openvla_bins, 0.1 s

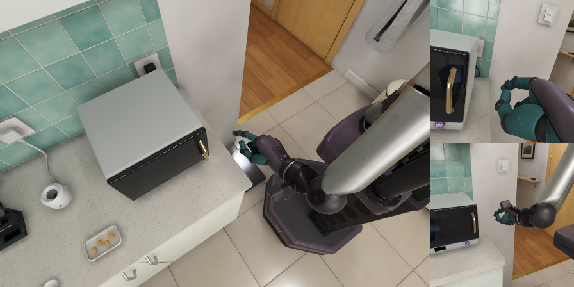R 79 31 636, -54 17 82, -20 -98 7, 0, tips 33 78 94, 29 110 121, 5 40 64, -10 38 59, -22 38 55. Camera 714, -3 -46 -89

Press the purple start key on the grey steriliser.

124 143 133 134 131 118 0 128 128 128 128 128 128 128 128 128 128 128 128 128 128 128
